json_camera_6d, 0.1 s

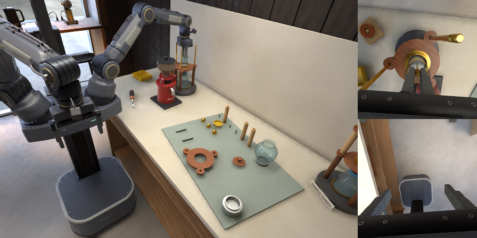R -310 55 679, -4 80 60, -80 33 -50, 110. L 39 -431 1450, 1 78 63, 60 50 -63, 11. Base. Camera 781, 4 -80 -60
{"right": {"position": [-0.310, 0.055, 0.679], "rotation": [0.601, 0.500, -0.624, -0.798, 0.334, -0.502], "gripper": 0.110}, "left": {"position": [0.039, -0.431, 1.450], "rotation": [0.800, -0.384, 0.460, 0.599, 0.499, -0.626], "gripper": 0.011}, "base": [0.000, 0.000, 0.000]}

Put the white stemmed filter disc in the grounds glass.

{"right": {"position": [-0.310, 0.055, 0.679], "rotation": [0.601, 0.500, -0.623, -0.798, 0.334, -0.502], "gripper": 0.110}, "left": {"position": [0.038, -0.426, 1.454], "rotation": [0.800, -0.385, 0.460, 0.599, 0.499, -0.626], "gripper": 0.000}, "base": [0.000, 0.000, 0.000]}
